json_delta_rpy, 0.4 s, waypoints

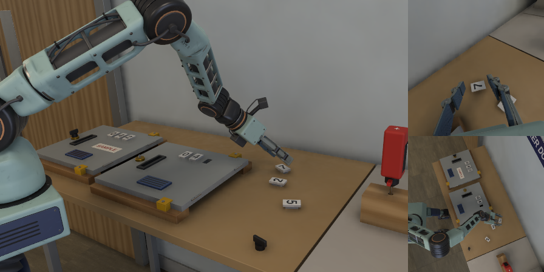R 736 -10 59, 69 -13 -71, -18 -98 1, 64. Base. Camera -40 -797 533, 52 78 -34, 82 -57 -7

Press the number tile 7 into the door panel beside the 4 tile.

{"arm": {"position": {"x": 6.3, "y": -0.7, "z": -25.4}, "rotation": {"roll": 0.0, "pitch": -0.1, "yaw": 0.0}}}
